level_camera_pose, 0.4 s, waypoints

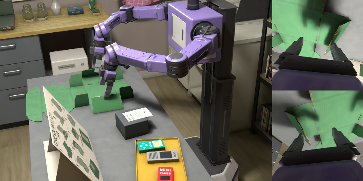R -263 835 1855, -20 95 -23, 26 -18 -95, 94. L -195 836 1606, -30 95 10, 26 18 -95, 94. Base. Camera 923, -2 47 88, 100 5 0
R434709714480595477526482405094 L451709652470595510526518405094 B500500500

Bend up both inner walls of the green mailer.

R433704716479596482526488404094 L452704649472596505526512404094
